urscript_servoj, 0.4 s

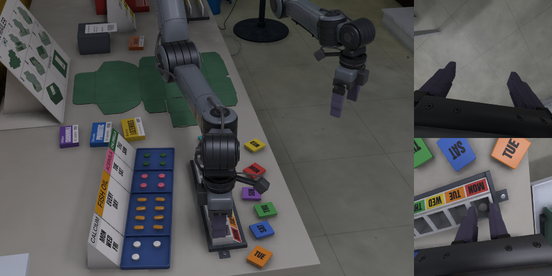R joints 19 13 30 70 21 -93 88, 458 -554 845, 0 0 -100, 63 -78 0, 23. L joints 22 -10 -34 78 21 -102 15, 492 -17 905, 0 0 -100, 0 100 0, 94. Torso joints 525. Base. Camera 925 -1210 1669, -49 64 -59, 80 61 0
servoj([0.3339, 0.2244, 0.5321, 1.2157, 0.3622, -1.6162, 1.5283]) # right
rq_move(192) # right
servoj([0.3867, -0.1784, -0.5996, 1.3531, 0.3718, -1.7844, 0.2542]) # left
rq_move(0) # left
set_torso([0.525])
set_base([0.000, 0.000, 0.0000])

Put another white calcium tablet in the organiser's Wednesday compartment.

servoj([0.2910, 0.2469, 0.6119, 1.2718, 0.3444, -1.6534, 1.4665]) # right
servoj([0.3856, -0.1782, -0.6005, 1.3541, 0.3721, -1.7847, 0.2547]) # left
set_base([0.000, 0.000, 0.0001])
